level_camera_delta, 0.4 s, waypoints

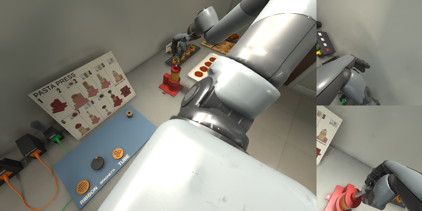R 106 412 616, -1 100 0, -59 -1 81, 22, tips 17 27 123, 25 67 125, 6 64 125, -14 43 56. L -509 185 -68, 7 -4 100, 93 -36 -8, 96, tips 17 13 122, 29 -106 123, 6 -107 125, -18 -107 121. Base. Head -56 55. Camera 681, 0 82 57, 100 0 0

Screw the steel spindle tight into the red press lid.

R500501498500407499514t500494500i501505500m500511499r500498506 L499500500 B500500500 E501500
